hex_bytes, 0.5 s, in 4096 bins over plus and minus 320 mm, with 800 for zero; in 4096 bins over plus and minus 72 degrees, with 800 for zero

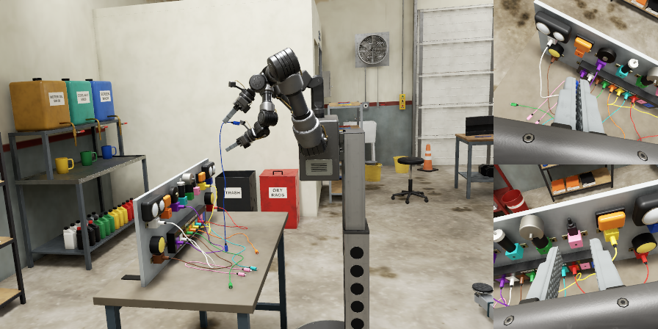R -112 312 2289, -86 48 17, 19 0 98, 33. L -98 130 1867, -70 71 -5, -7 0 100, 3. Base. Camera 1584, -1 17 98, 100 5 0

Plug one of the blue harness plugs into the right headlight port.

8007FA802800800800B2A7FC7FF7FF800800800F6380080073A
